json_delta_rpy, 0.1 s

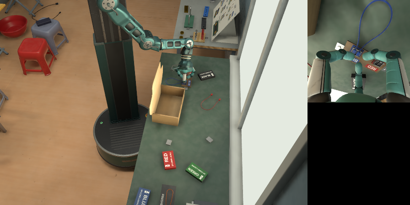R 117 417 826, 2 3 -100, -94 35 -1, 23, tips 0 -20 136, 17 10 136, -17 10 136. Base. Camera 1394 4 2180, -64 10 -76, 18 98 -2

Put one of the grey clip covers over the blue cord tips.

{"arm": {"position": {"x": 4.1, "y": 6.7, "z": 12.3}, "rotation": {"roll": 3.9, "pitch": 1.1, "yaw": -3.4}, "grip": 0.27, "thumb": {"thumb_x": 0.0, "thumb_y": -3.8, "thumb_z": 0.0}, "index": {"index_x": 3.3, "index_y": 1.7, "index_z": 0.0}, "middle": {"middle_x": -3.3, "middle_y": 1.7, "middle_z": 0.0}}}
